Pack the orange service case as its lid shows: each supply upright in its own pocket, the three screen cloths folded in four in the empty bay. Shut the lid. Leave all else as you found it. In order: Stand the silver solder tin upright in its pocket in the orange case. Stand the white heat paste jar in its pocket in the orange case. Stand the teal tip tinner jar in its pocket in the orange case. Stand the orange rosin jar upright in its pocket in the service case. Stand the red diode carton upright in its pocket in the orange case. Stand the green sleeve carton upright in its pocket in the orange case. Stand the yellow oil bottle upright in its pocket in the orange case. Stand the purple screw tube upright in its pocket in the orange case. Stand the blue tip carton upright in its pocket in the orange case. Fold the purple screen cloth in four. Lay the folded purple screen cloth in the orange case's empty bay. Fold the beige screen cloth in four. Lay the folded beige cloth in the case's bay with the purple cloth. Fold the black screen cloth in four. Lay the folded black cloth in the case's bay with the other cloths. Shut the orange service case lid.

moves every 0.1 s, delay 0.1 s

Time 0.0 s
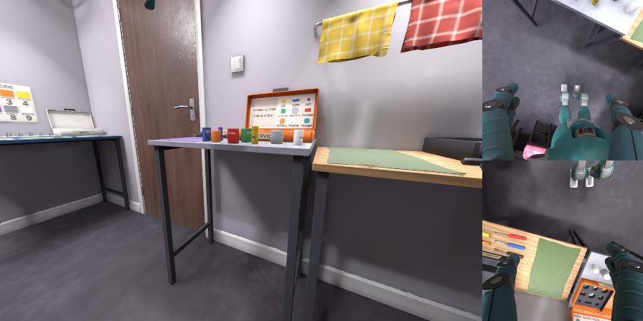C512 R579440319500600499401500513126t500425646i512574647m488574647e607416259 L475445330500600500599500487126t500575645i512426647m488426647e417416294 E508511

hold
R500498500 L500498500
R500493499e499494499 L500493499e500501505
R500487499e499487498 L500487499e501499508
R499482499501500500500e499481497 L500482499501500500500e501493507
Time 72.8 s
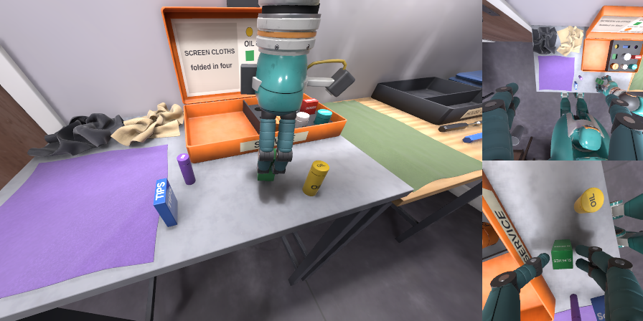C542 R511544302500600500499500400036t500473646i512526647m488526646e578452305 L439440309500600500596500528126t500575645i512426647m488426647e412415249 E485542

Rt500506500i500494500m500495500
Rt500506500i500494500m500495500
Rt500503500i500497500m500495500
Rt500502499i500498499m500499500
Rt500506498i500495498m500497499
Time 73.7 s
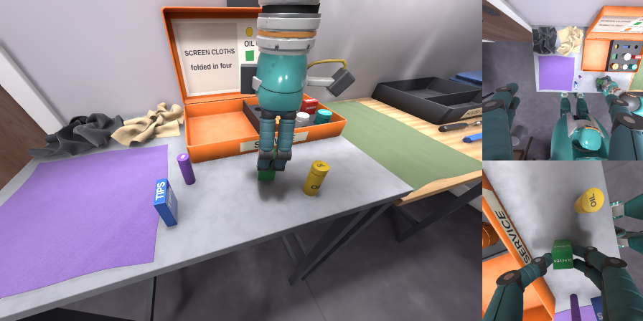C542 R511544302500600500499500400025t500479646i512521647m488522646e578452305 L439440309500600500596500528126t500575645i512426647m488426647e412415249 E485542

hold
R500492500
R500482500
R500471500e504480496
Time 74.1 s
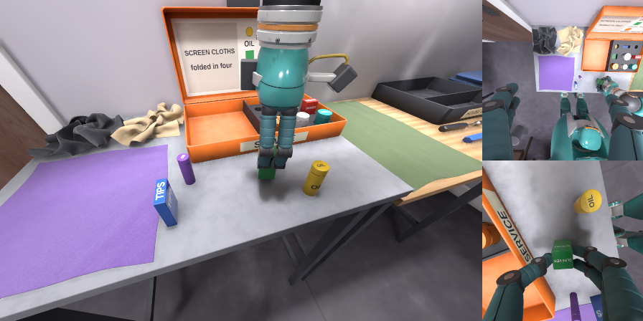C542 R511540302500600500499500400025t500479646i512521647m488521646e579450304 L439439309500600500596500528126t500575645i512426647m488426647e412415249 E485542

R500465501
R501467510500498500500
R503475522500496500500
R504487532499494500500
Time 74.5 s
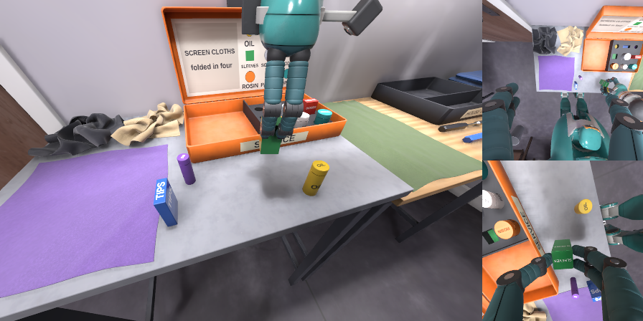C542 R512527307500600500502500400025t500479646i512521647m488521646e582443302 L439439309500600500596500528126t500575645i512426647m488426647e412415249 E485542

R505496538499492500500
R506500540500492499500
R505500539501492500500
R505499539501492500500
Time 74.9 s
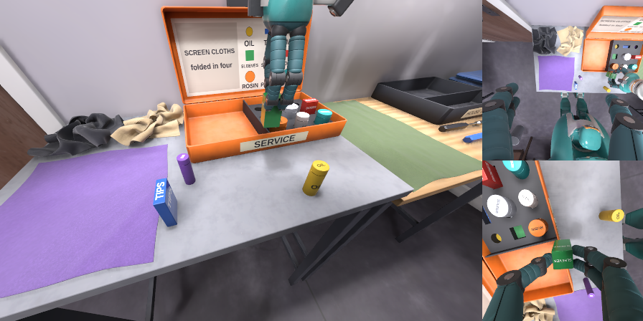C542 R514526323500600500514500401025t500479646i512521647m488521646e582445303 L438439309500600500596500528126t500575645i512426647m488426647e412415249 E485542

R505500540500492500500
R505500540500492500500
R505501538501492500500
R504506533501493500500
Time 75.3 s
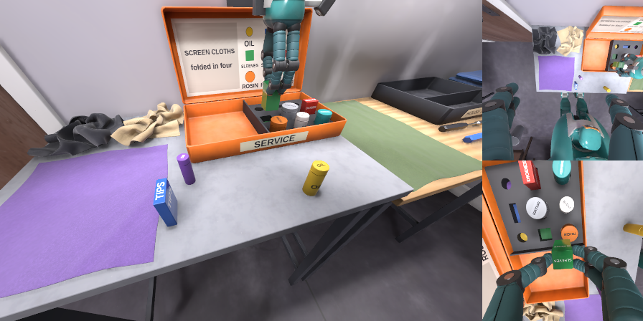C542 R516526340500600499525499403025t500479646i512521647m488521646e578449304 L439439309500600500596500528126t500575645i512426647m488426647e412415249 E485542

R503513526501495500500
R502519515501497500500
R501521505e494508502
R500518501
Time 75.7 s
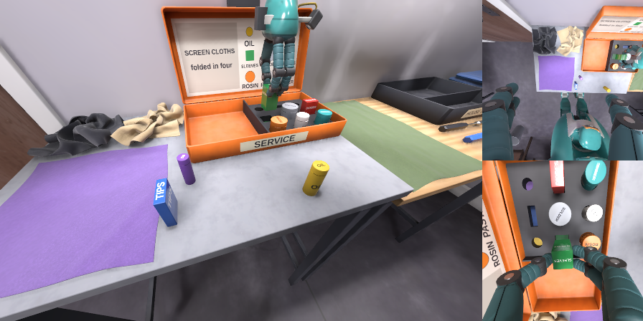C542 R516533348500600500530500405025t500479646i512521647m488521646e574454305 L439439309500600500596500528126t500575645i512426647m488426647e412415249 E485542

R500512500
R500508499
hold
hold
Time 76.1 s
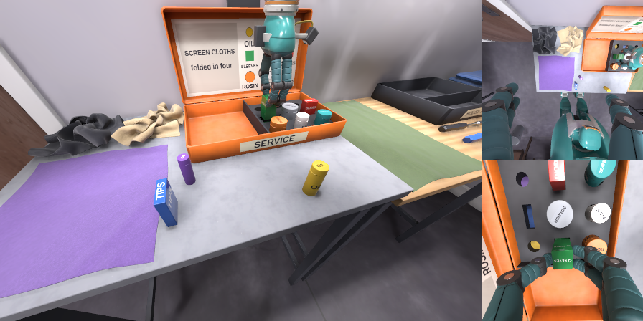C542 R516537348500600500530500405025t500479646i512521647m488521646e574455306 L439440309500600500596500528126t500575645i512426647m488426647e412415249 E485542

hold
R500501501500501500500
R500502501500502500500
R500503501500502500500
R500503500
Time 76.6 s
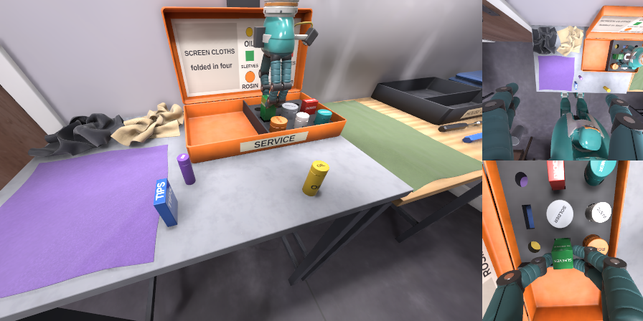C542 R516537348500600500528500404025t500479646i512521647m488521646e574456306 L439440309500600500596500528126t500575645i512426647m488426647e412415249 E485542

R500504500
R500506500
R500507500
R500508500
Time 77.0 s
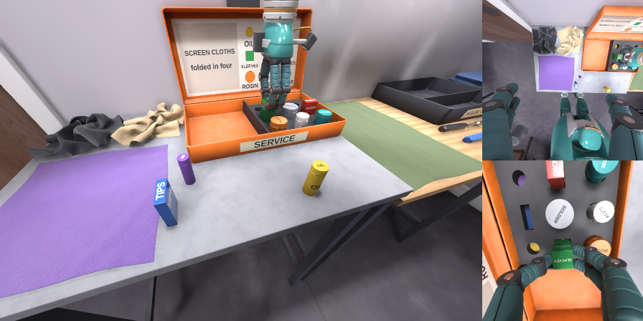C542 R516540348500600500528500404025t500479646i512521647m488521646e573457306 L439440309500600500596500528126t500575645i512426647m488426647e412415249 E485542

R501507500
R501507500
R500504500
hold
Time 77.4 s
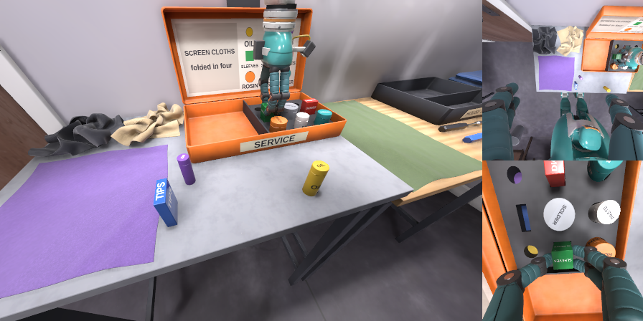C542 R517543348500600500528500404025t500479646i512521647m488521646e573459306 L439440309500600500596500528126t500575645i512426647m488426647e412415249 E485542

hold
Rt500507498i500494498m500495499
Rt500502499i500498499m500498499
Rt500499500i500501500m500501500
Rt500498500i500502500m500502500
Rt500497500i500503500m500503500
Ri500503500m500503500
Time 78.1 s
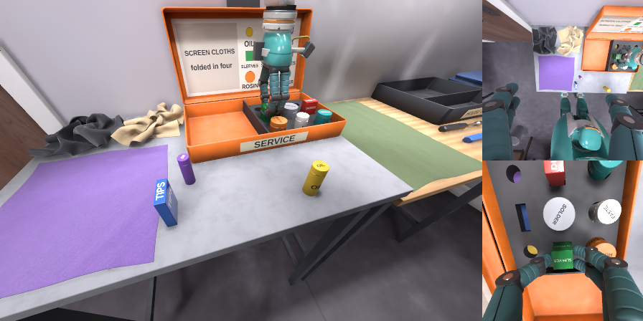C542 R516543348500600500528500404030t500476646i512523647m488524646e573459306 L439440309500600500596500528126t500575645i512426647m488426647e412415249 E485542

Rt500498500i500503500m500502500
Ri500501500m500501500
Rm500499500
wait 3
R500494500
R500488500m500501500
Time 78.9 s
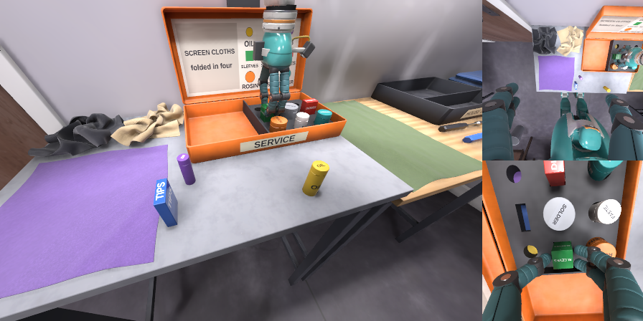C542 R516542348500600500528500404034t500474646i512525647m488524646e573458306 L439440309500600500596500528126t500575645i512426647m488426647e412415249 E485542

R500480499
R501477498
R500483499
hold
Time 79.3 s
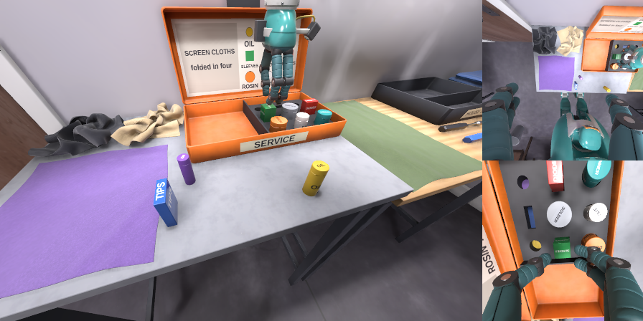C542 R516533347500600500528501404034t500474646i512525647m488525646e575454305 L439439309500600500596500528126t500575645i512426647m488426647e412415248 E485542

hold
hold
R503492489t500499500i500501500
R506484477500501500500
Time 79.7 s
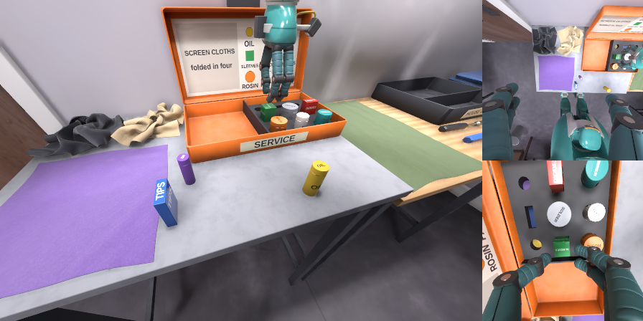C542 R517532346500600500528500404034t500474646i512525647m488525646e576453305 L438440310500600500596500528126t500575645i512426647m488426647e412415249 E485542

R508487466
R509495459
R509498457499501500500
R509498458
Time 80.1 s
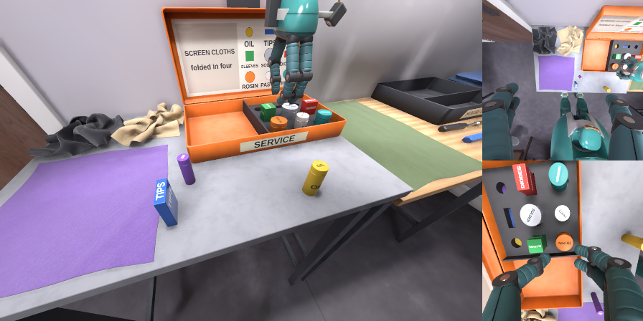C542 R521529330500600501527501404035t500473646i512526647m488525646e587447302 L439440309500600500596500528126t500575645i512426647m488426647e412415249 E485542

R510498456e519489491
R510498456500501500500e517489491
R510498456e515492492
R510499457499501500500e514494492
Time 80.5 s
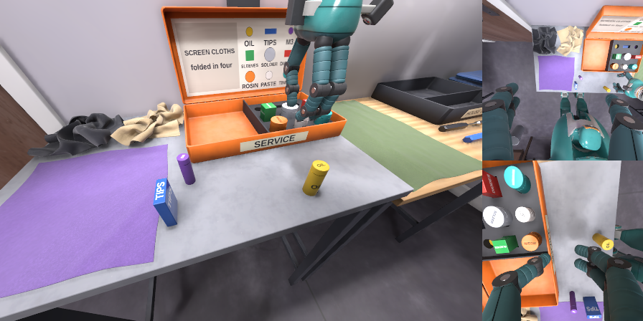C542 R525527310500600501525501403035t500473646i512526647m488525646e595443298 L439439309500600500596500528126t500575645i512426647m488426647e412415249 E485542

R510501457
R509502460499501500500
R506510471
R503515486
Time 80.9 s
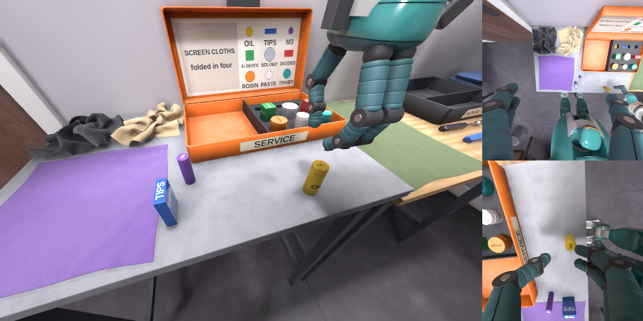C542 R529529294500600500524500403035t500473646i512526647m488525646e599442296 L439439309500600500596500528126t500575645i512426647m488426647e412415249 E485542

R501511496
hold
hold
hold
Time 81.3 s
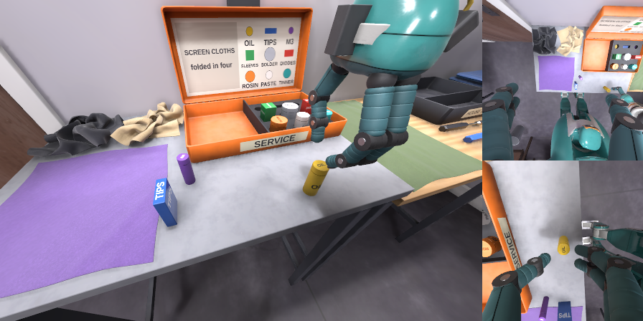C542 R530531293500600500524500403035t500473646i512526647m488525646e599444296 L439439309500600500596500528126t500575645i512426647m488426647e412415249 E485542

R499511500
R499522500
R500525500
R500520500
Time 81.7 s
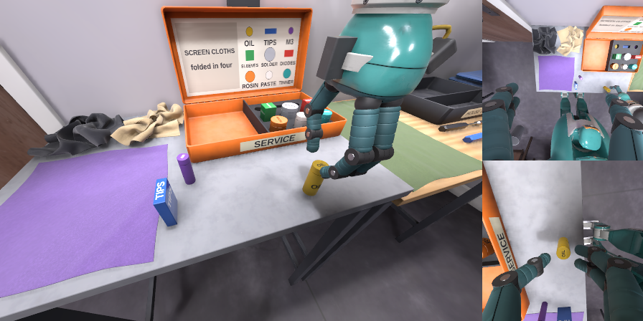C542 R529539293500600499524499403035t500473646i512526647m488525646e597449298 L438439310500600500596500528126t500575645i512426647m488426647e412415249 E485542

R500512500
hold
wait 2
Rt500506500i500494500m500495500
hold
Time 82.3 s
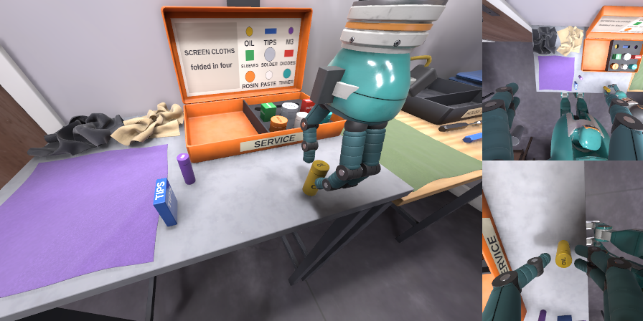C542 R529542293500600500524500403035t500473646i512526647m488525646e597451299 L439439309500600500596500528126t500575645i512426647m488426647e412415249 E485542

Rt500506500i500494500m500495500
Rt500506500i500494500m500495500
Rt500506500i500494500m500495500
Rt500506500i500494500m500495500
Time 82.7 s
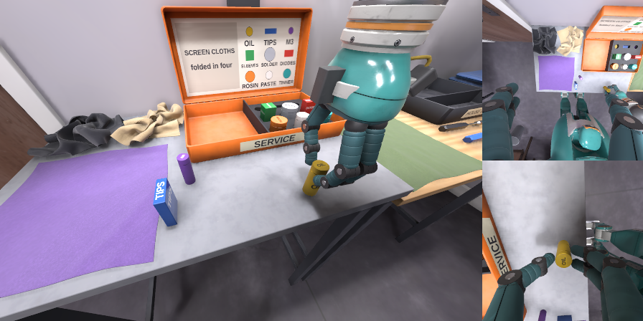C542 R529542293500600500524500403020t500481646i512518647m488519647e597450299 L439439309500600500596500528126t500575645i512426647m488426647e412415249 E485542

Rt500501499i500498499m500495500
Rt500503499i500497499m500499500
Rt500507498i500495498m500497499
Rt500510497i500493498m500496498
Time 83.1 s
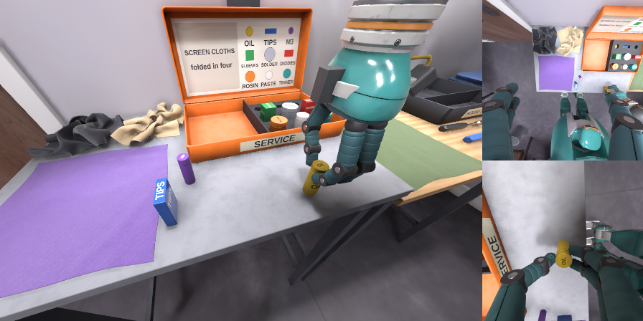C542 R529542293500600500524500403017t500482646i512517647m488517647e597450299 L439439309500600500596500528126t500575645i512426647m488426647e412415249 E485542

Rt500508497i500494498
hold
hold
R500492500e499491499
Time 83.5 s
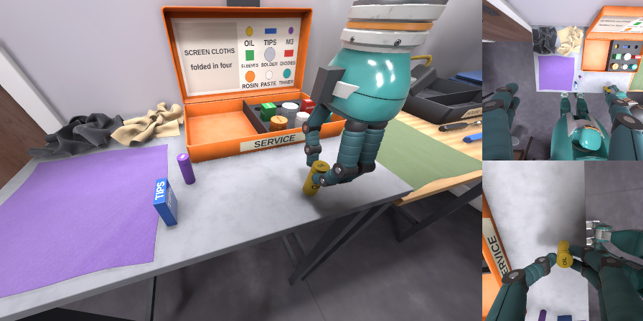C542 R529542293500600500524500403016t500484646i512517647m488517647e597450299 L439439309500600500596500528126t500575645i512426647m488426647e412415249 E485542

R500482500
R500472500
R500466500
R498465506i500493497m500495498
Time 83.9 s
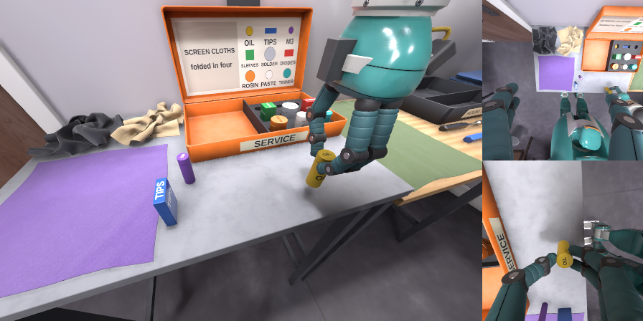C542 R529533293500600500524500403016t500484646i512517647m488517647e599443296 L439439309500600500596500528126t500575645i512426647m488426647e412415249 E485542

R496470513
R494481524i500493498
R492493533t500508497m500495498
R491499537e488501506
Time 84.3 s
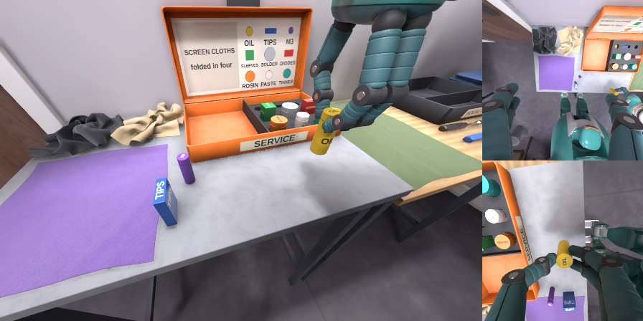C542 R527522301500600500524500403016t500484646i512517647m488517646e598440296 L438439309500600500596500528126t500575645i512426647m488426647e412415249 E485542

R492500537
R491499537501500500500
R491501536
R491500538
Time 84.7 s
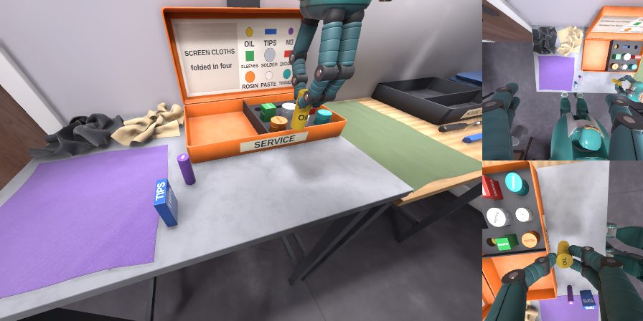C542 R523522317500600499524499403015t500484646i512517647m488517646e591442299 L439440309500600500596500528126t500575645i512426647m488426647e412415249 E485542

R491500537
R491500536
R492500536
R492499537
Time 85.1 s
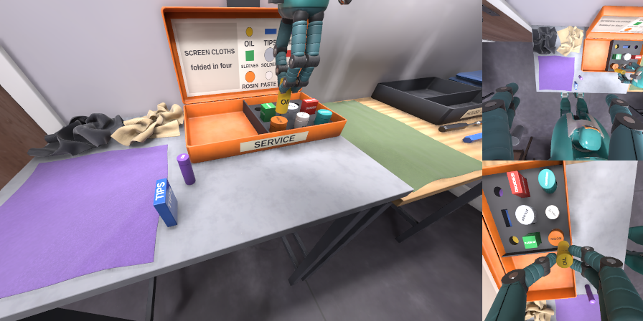C542 R519522333500600499524499403015t500484646i512517647m488517646e583446302 L439439309500600500596500528126t500575645i512426647m488426647e412415248 E485542

R491499538
R491500538
R491501537
R491501537t500509496i500492497m500494498
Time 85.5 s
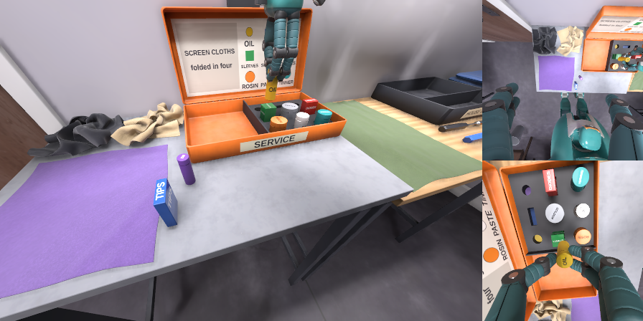C542 R515522349500600499524499403015t500484646i512517647m488517646e572450305 L439440309500600500596500528126t500575645i512426647m488426647e412415249 E485542

R492503535
R494510525t500509497
R497517514
R499521506
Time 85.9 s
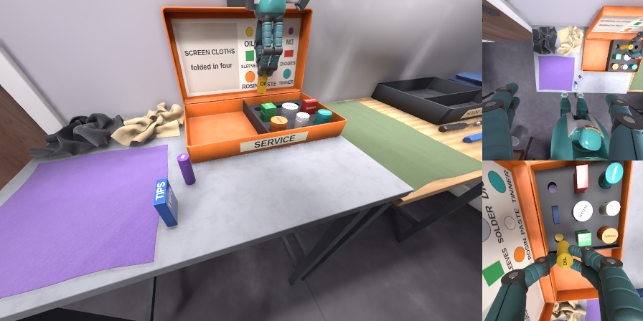C542 R512526361500600499524499403015t500484645i512516647m488517646e560456306 L438440309500600500596500528126t500575645i512426647m488426647e412415249 E485542

R500521503
R500517501
R500512500
R500506500
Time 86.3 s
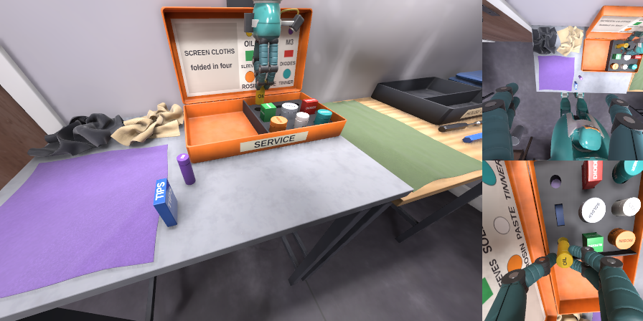C542 R512534363500600500524500403015t500484646i512516647m488517646e559461306 L439440309500600500596500528126t500575645i512426647m488426647e412415249 E485542

hold
hold
R500502501499500500500
R500505502498500499500
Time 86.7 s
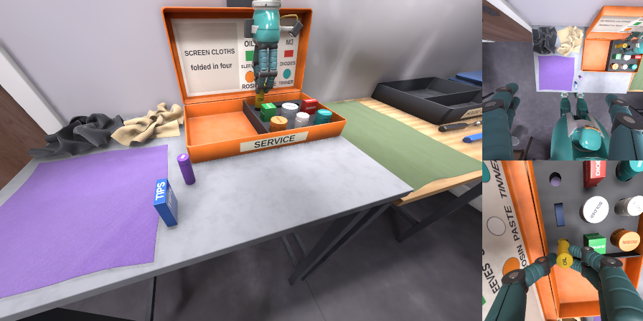C542 R512535363500600500524500403015t500484646i512516647m488517646e558461306 L439439309500600500596500528126t500575645i512426647m488426647e412415249 E485542

R500505501
R500503500
R501504500
R500506500
